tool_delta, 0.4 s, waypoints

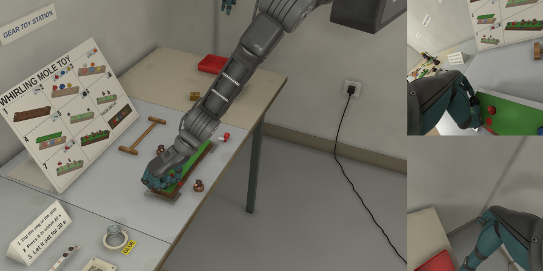R 95 662 1745, -20 95 -25, -13 22 97, 72, tips 15 -12 123, 16 105 124, 6 44 75, -10 40 66. L -101 839 899, -1 100 1, 92 1 39, 14, tips 17 -27 106, 17 -68 108, 7 -44 74, -10 -40 65. Base. Camera 862, 1 59 80, 100 -1 0

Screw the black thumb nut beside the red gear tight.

R500500500500500500499t500500500i500500500m500500500r500500500 L498501500500499490486t501486495i502513494m500500497r500500497 B500500500
